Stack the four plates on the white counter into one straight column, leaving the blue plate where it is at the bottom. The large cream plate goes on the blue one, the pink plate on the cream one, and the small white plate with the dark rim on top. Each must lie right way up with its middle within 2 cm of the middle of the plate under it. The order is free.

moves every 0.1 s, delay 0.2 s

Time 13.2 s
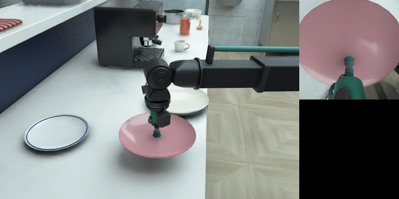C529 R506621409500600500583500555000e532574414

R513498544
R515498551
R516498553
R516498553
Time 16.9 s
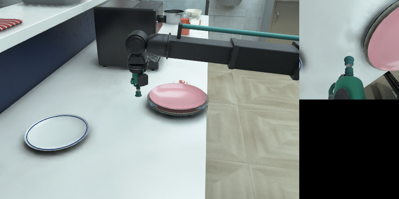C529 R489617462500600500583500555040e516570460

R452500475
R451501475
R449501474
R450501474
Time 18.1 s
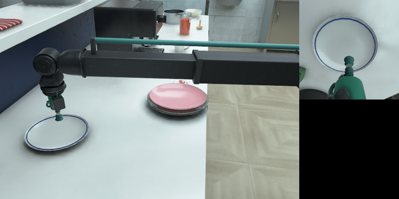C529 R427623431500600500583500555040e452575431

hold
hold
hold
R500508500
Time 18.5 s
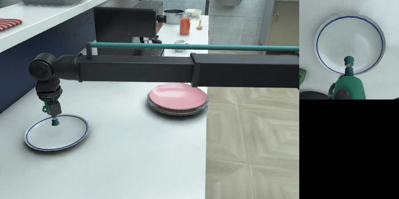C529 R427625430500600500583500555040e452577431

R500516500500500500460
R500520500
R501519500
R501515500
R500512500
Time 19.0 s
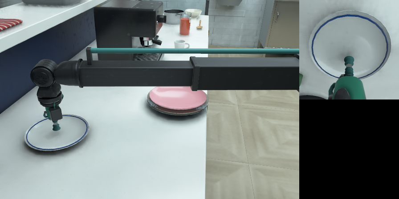C529 R427631430500600500583500555040e452582431

R500506500
hold
hold
R500497500
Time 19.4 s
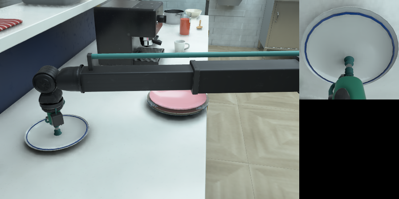C529 R427634430500600500583500555000e452586431

R500487500
R501471500
R503460501
R506465503
R508476505
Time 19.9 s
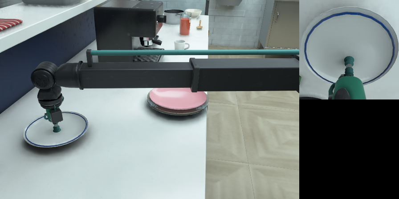C529 R427627430500600500583500555000e452577431

R506487504
hold
hold
hold
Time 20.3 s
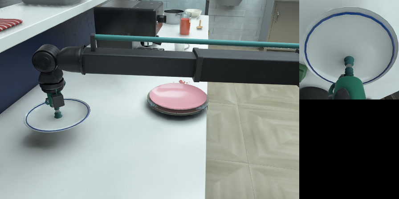C529 R430618432500600500583500555000e455571432

R508498504
R518498509
R530498515
R540498520
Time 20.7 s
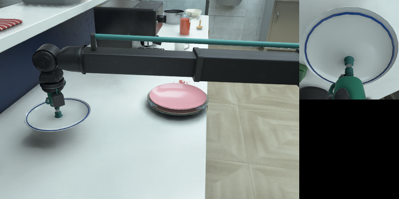C529 R432618433500600500583500555000e458571434

R547498525
R548498526
R548498525
R548498525
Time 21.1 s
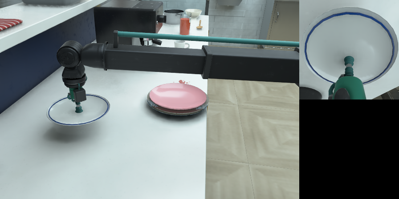C529 R447618441500600500583500555000e472571440

R549498526
R549498526
R549498526
R548498525
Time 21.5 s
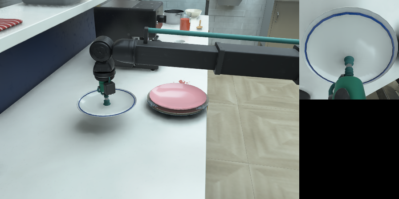C529 R471618453500600500583500555000e498571452

R548498525
R548498525
R549498526
R549498525
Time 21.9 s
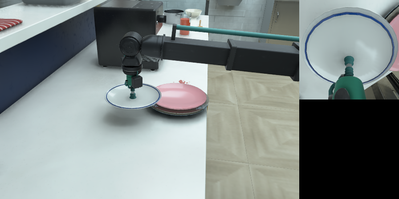C529 R489618462500600500583500555000e514571459

R549499526
R548501525
R545507524
R540512521
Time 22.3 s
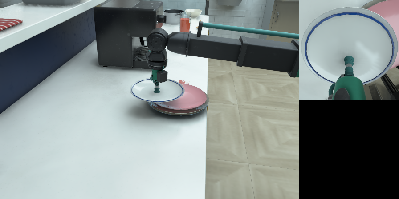C529 R511617474500600500583500555000e535571469

R525516513
R512517506
R504514502
R501509500
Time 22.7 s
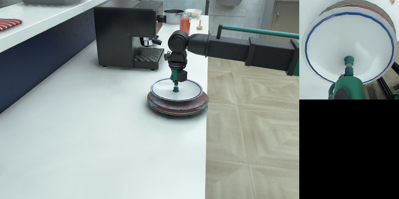C529 R528624482500600500583500555000e552577476

R500505500
R500503500500500500530
hold
hold
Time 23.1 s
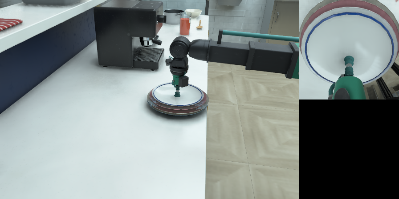C529 R528627483500600500583500555000e552580476

hold
hold
hold
hold
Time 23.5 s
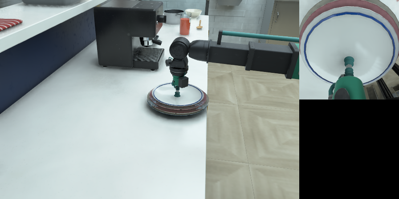C529 R528628483500600500583500555040e553580476

hold
R500493500
R500485500
R501474499
R504464499
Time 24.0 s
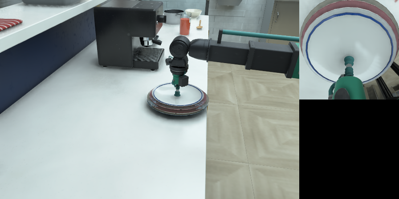C529 R528625483500600500583500555040e552577476

R510457497
R515455495
R520460494
R522466493
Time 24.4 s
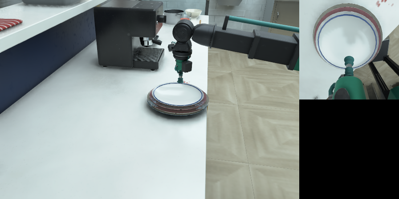C529 R531610482500600500583500555040e554567475

R518475494
R512484496
R506493499
hold
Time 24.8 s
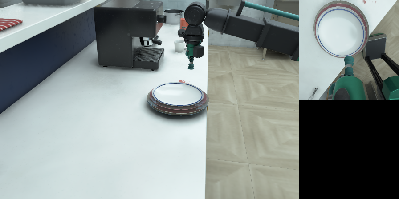C529 R539596479500600500583500555040e562554473

R500500500
hold
hold
hold
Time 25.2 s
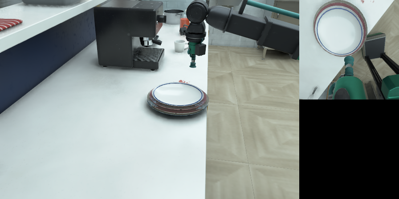C529 R540595479500600500583500555040e564553472

hold
hold
hold
hold
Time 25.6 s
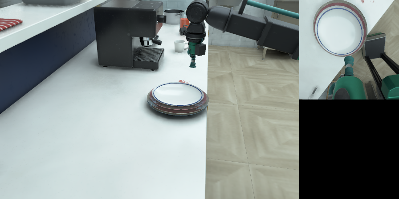C529 R540595479500600500583500555040e564553472

hold
hold
hold
hold
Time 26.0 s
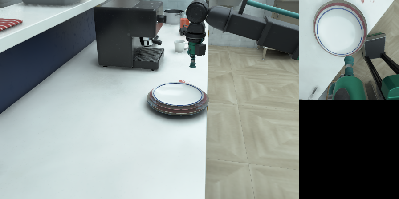C529 R540595479500600500583500555040e564553472

done
